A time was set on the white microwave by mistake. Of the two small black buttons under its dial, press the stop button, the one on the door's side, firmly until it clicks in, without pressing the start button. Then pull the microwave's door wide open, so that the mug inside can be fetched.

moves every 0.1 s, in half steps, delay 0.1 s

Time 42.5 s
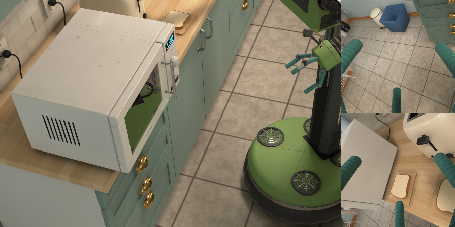C545 R477811759411533468476524594102e578823815 L572799578416546471472508596102e655833597

hold
L492508503498504499500
L480520507495512496500
L462540514491522490500
L445558523486530486500
L433568531483536484500
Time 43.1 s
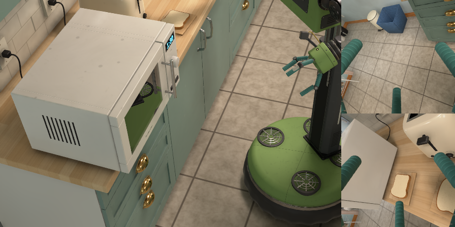C545 R477811759411533468476524594102e578823815 L568802579415548476480512597102e655833598

L427574539481540483500
L424572542481542483500
L422572546480542485481
L422570547480542485500
L423570550479542487463
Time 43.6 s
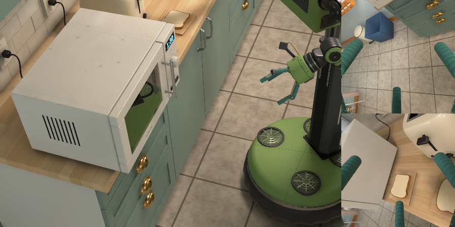C545 R477811759411533468476524594102e578823815 L553817587417556493510526596095e654831595

L421568554479542487500
L420566556479542489475
L419564559479544489500
L418564561478544491469
L417564565477544493500
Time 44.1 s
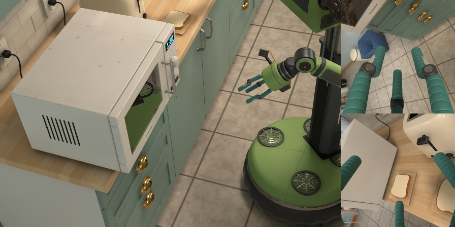C545 R477811759411533468476524594102e578823815 L536831599423563509540537584040e645824587

L413564568476544494467
L412562571477544497500
L411562573477544497500
L409562577478544500500
L409562579479544504500
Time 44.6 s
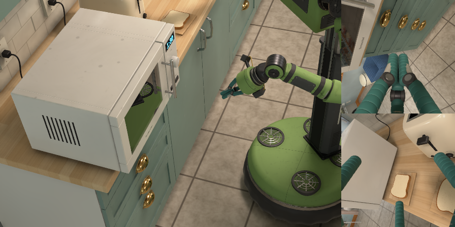C545 R477811759411533468476524594102e578823815 L518845613430568521564547560002e625830588

L407562583480544507500e405536547
L407560583481544509500e405530551
L406560584480544511500
L406560584480544511500
L416554577481538509500
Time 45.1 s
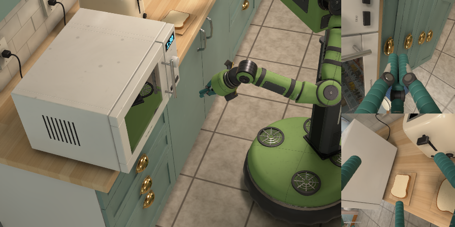C545 R477811759411533468476524594102e578823815 L499858629435569533576557530002e605836597

L430544564485530509500
L454528542491520507500
L476514522
hold
hold
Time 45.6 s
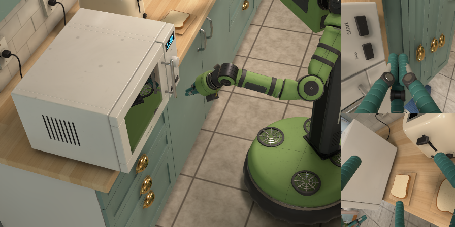C545 R477811759411533468476524594102e578823815 L488866640438569538577563511002e592837605

hold
hold
L477494508
L457490515498500499500
L437488521
L434490524
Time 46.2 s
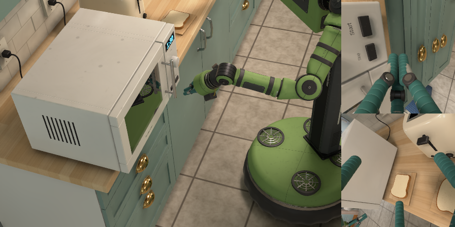C545 R477811759411533468476524594102e578823815 L485865641438568539577563512002e589836607

L441494521
L456496518
L475498509
L480500507
L480500507501500503500
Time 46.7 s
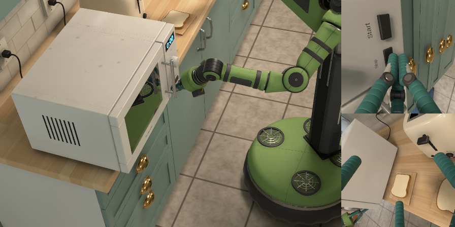C545 R478811759411533468475524594102e578823815 L476864644439570538578562511002e579832613

hold
hold
hold
L502496496
L523492481
L544478458
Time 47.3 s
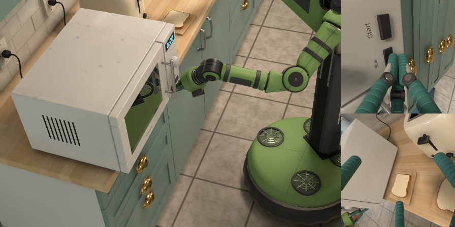C545 R478811759411533468475524594102e578823815 L476864644439570538578562510002e579832612

L560462434502498501513e557504446
L555440419502498501500
L538428418502498501540
L509420432500498500530
L484420454500498500520
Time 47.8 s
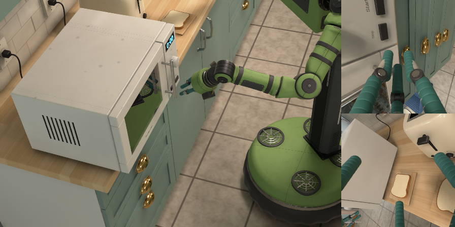C545 R478811759411533468475524594102e578823816 L485855632438568538577563512026e588832602

L462436486
L450458511
L451482525
L455494525500500500486
L470500516
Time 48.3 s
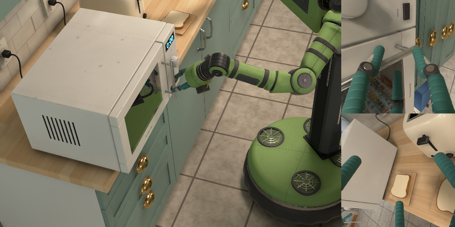C545 R477811759411533468476524594102e578823816 L479843628437568537577563513046e581824602

L484500508
hold
L499500502
hold
L499500502500500500468
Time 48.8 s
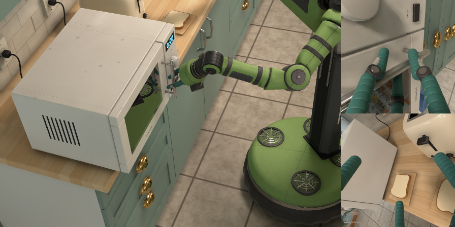C545 R477811759411533468476524594102e578823816 L475843630437568537577563513032e578823605

hold
hold
hold
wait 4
L513500495
L525500487499502502500
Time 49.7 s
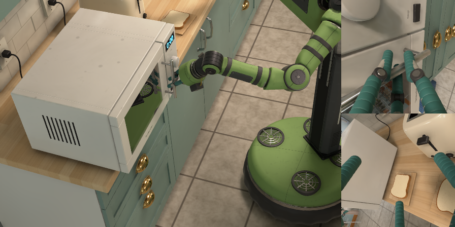C545 R477811759411533468476524594102e578823816 L475843631437568537577563513019e578823605

L546500474
L570500458498502499500
L601500434
L616500414498500499500e596516442
L605500409499498502500e603514445
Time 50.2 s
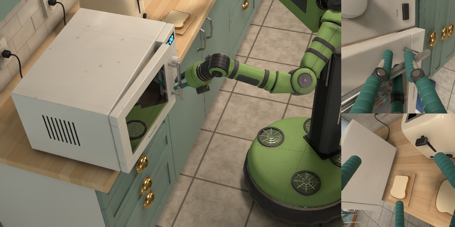C545 R477812760411533468475525594102e578823816 L483843625439569539577562511019e585825599

L596500406499496502500
L591500397497490501500
L589500385497488501500
L585500375497484501500
L576500369497480501500
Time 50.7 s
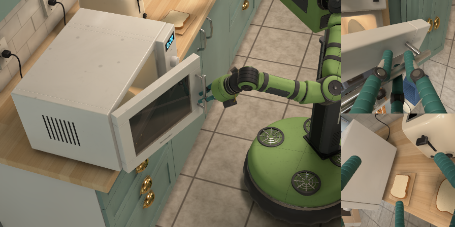C545 R477812760411533468476525594102e578823816 L503843606437568537577563514020e606825588

L564500367497476501500
L554500365497474501500
L545500361498470499500
L537500355498466499500
L526500350497460501500
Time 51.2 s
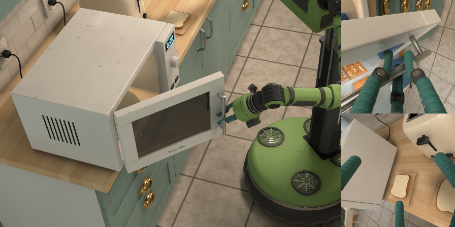C545 R477812760411533468475524594102e578823816 L516843582433568529574563523020e620820583

L518500354497458501500
L507500360497456501500
L500500370497458501500
L496500394497464501500
L493500423497474501500
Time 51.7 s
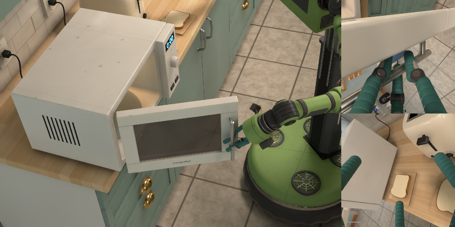C545 R477812760411533468476524594102e578823816 L520843549428569508564562544019e620817581

L495500455498482499500
hold
hold
hold
hold
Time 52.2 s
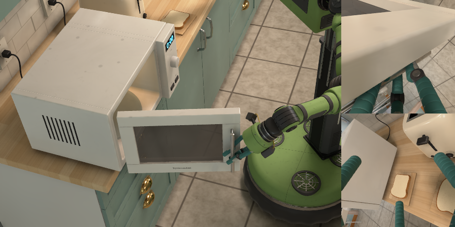C545 R477812759411533468476524594102e578823816 L519843539428569499559562551019e615815581

L503500499497498501512
hold
hold
hold
hold
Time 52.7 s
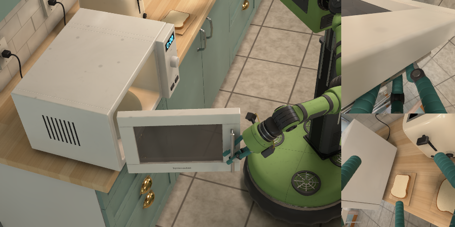C545 R477812759411533468476524594102e578823816 L519843539428569498559562552025e616815581

hold
L502500501
L522500500e520506500
L548500500
L584500502
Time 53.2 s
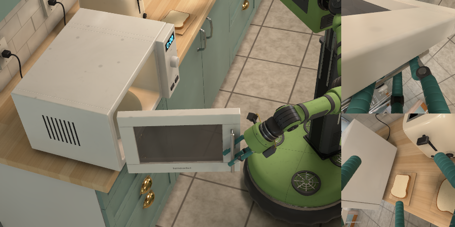C545 R477812759411533468476524594102e578823816 L521843539427569498558563551031e617816581

L604498511502498501500
L597496538502492501500
L569492572500486500500
L523492605500480500500e591448501
L486492622501476498500e540474502
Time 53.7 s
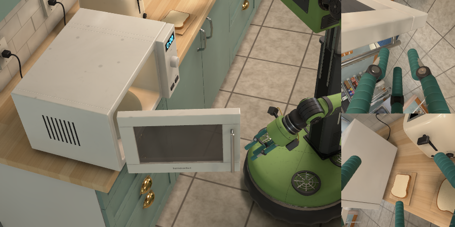C545 R478811759411533468475524594102e578823816 L538842545427569493555564554031e640811580

L448494619503472499500e481528505
L425494597502472501500
L412494554502476501500
L415492512501482503500
L436494476500488500500
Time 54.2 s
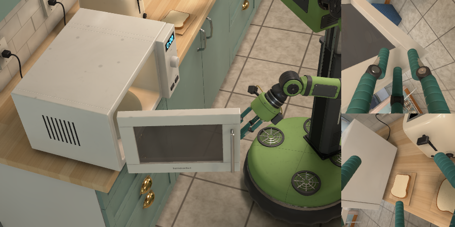C545 R477811759411533468476524594102e578823815 L529841565430569481545563563031e637815581

L464498452500490500500
L484500430500486500500
L491502412500480500500
L489502402500476500500
L486502399500474500500
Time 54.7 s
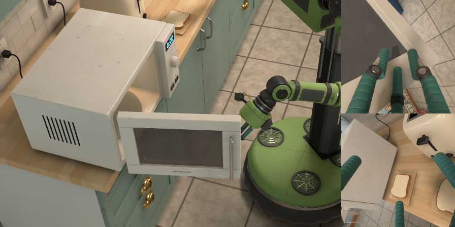C545 R477811760411533468476524594102e578823815 L520841553433569473537563568031e625819582

L482502408500476500500
L482500419499478502500
L484500435499482502500
L487498449499486502500
L492500468
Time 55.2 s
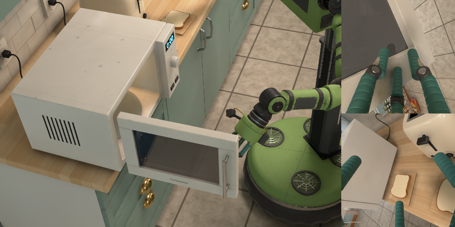C545 R477811759411533468476524594102e578823815 L516841536437569463526563573031e615819583

L495500485498496499500
hold
hold
hold
hold
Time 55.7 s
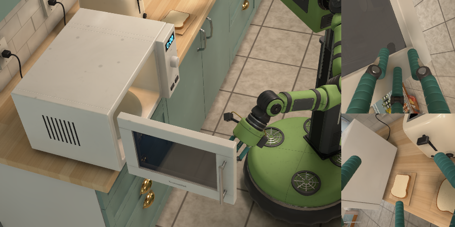C545 R477811759411533468476524594102e578823815 L515841533439569461524563574031e612818583

L511496509
L529494519
L553486533
L571482543500498500519
L581474551e595486490
L580472553502498501540
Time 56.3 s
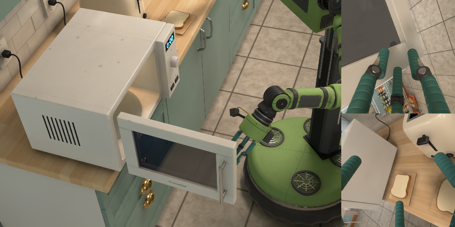C545 R477811759411533468476524594102e578823815 L522839537439568461524563574033e621818582

L565474547502500501540
L548480535501500498538
L528490522501500498500
hold
hold
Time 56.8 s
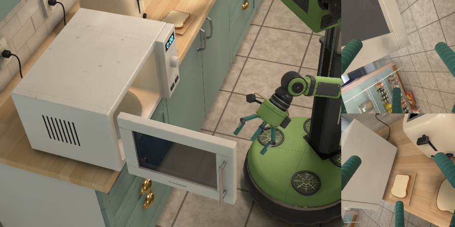C545 R477811759411533468476524594102e578823815 L535834546439568460523563574102e637813580

hold
hold
hold
hold
hold
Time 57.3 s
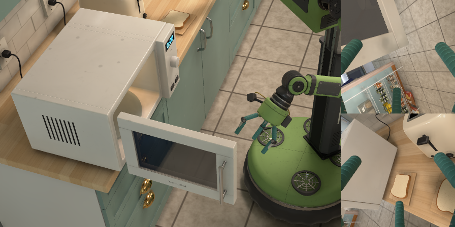C545 R477811759411533468476524594102e578823815 L535834546439569461523563574102e637812580

hold
hold
hold
hold
hold
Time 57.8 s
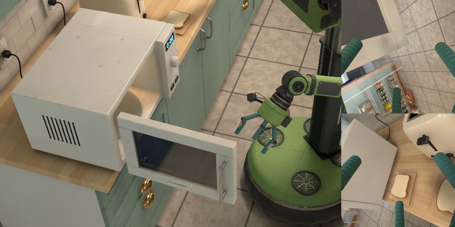C545 R477811759411533468476524594102e578823815 L535834546439569461523563574102e637812580

done
